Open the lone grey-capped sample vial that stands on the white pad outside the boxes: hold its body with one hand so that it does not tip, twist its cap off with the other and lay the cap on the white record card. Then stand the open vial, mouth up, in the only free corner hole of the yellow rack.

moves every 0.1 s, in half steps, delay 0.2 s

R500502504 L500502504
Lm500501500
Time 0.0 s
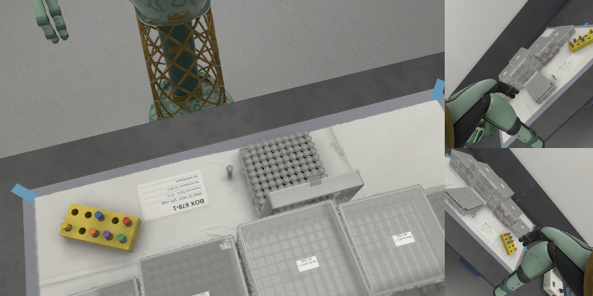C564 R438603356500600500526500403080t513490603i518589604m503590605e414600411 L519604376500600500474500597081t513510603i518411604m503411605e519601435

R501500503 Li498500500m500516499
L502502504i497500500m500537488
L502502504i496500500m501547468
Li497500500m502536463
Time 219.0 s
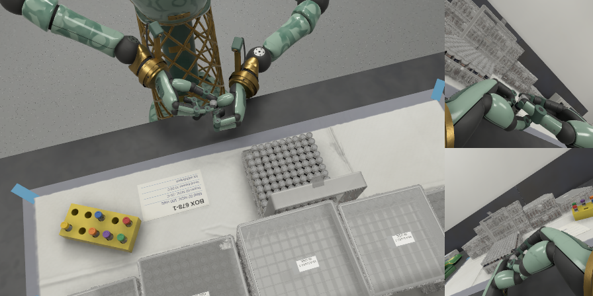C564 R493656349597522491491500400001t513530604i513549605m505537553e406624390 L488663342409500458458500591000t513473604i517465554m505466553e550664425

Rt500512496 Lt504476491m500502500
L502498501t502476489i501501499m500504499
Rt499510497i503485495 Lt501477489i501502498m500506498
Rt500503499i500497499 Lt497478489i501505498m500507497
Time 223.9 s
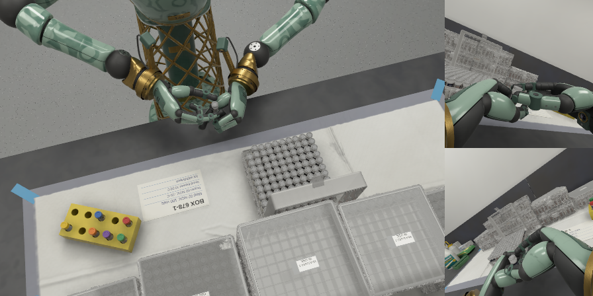C564 R493656347598521507507500400015t513520605i513558606m505536562e402631388 L489665341417529452458526587000t518459600i518463554m504468554e551653423

R499500509510528495500t500506500i500494500
R500500504507516497500t500505500i501494500
R499500502t500505500i501494500
Rt500500499i501493500
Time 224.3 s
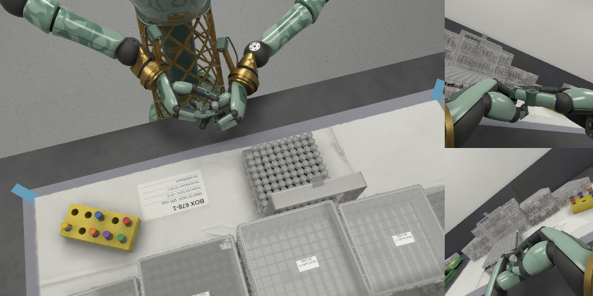C564 R493656348598516489488509401005t513527605i513553606m505536562e407624389 L489665341417529452458526587000t518459600i518463554m504468554e551653423

R499500502500500500500t500505498i500495498
Rt501509497i501492496m500500498
R500498504t501513496i501491495m500500497
Rt501512497
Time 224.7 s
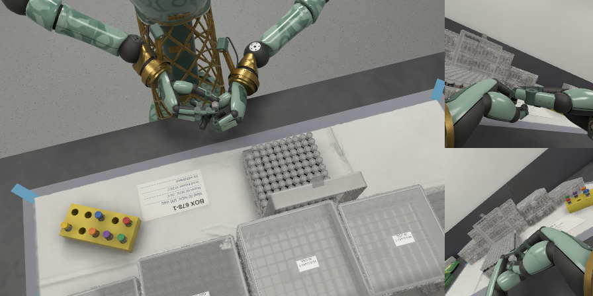C564 R493656347598516487485511402003t513527605i513548607m505536562e408624389 L489665341417529452458526587000t518460600i518463554m504468554e551653423

Rt501511497m500500497
Rt501510497
Rm500500497
R499500502500498500500
R500500500498488499500
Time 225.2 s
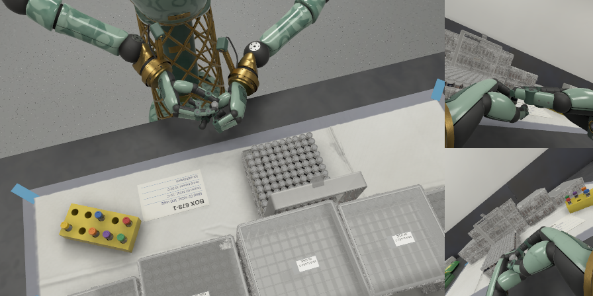C564 R493656348598516487486511402001t513529604i513549605m505536558e408624389 L489665341417529452458526587000t518460600i518463554m504468553e551653423

R500500500498478496500m500500498
R498498499498474496500
R497498498499476497500
R497500501498486499500m500501498
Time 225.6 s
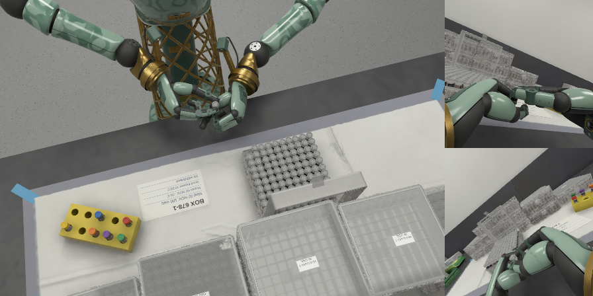C564 R494656348599515496494510401001t513529604i513549605m505536556e405627389 L489665341417529452458526587000t518460600i518463554m504468553e551653423

R499500502
R501498503500498500500
hold
hold
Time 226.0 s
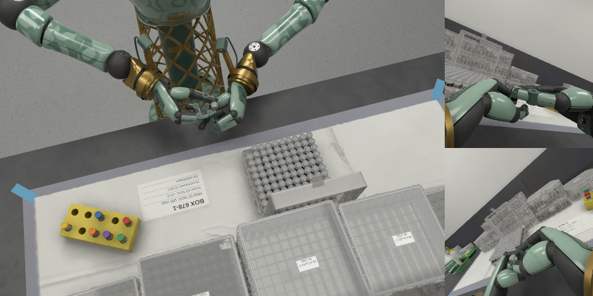C564 R493656347599514507506509401002t513529605i513549605m505537554e402632388 L489665340418530452458526587000t518460600i518463554m504468553e551653423

Rt501514495i502488496
Rt503523490i504479490m500500501
Rt504532483i506470483
R500498504500498500500m500500499
R502498504499484497500m500500499
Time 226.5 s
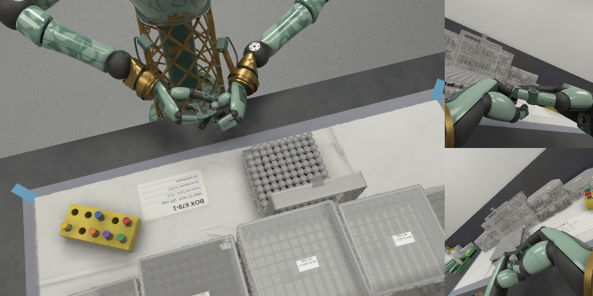C564 R493656347599514508506510401001t513529604i513548605m505538553e401632388 L489665340418530452458526587000t518460600i518463554m504468553e551653423

R504498500498468496500
R500500496497462498500
R495502492497462498500
R494502494498462496500t505523487i505477486
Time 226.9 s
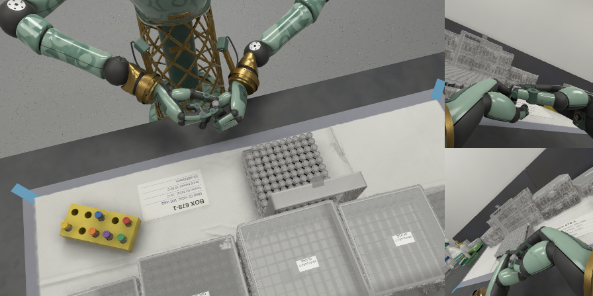C564 R494656348597513520519509402000t512531604i514547605m505538553e400639387 L489665341418530452458526587000t518460600i518463554m504468553e551653423

R499500497499464495500t508520489
R502498504498478496500t507515492i502489493
Rt504486507i498512508m500499510
Ri497512508
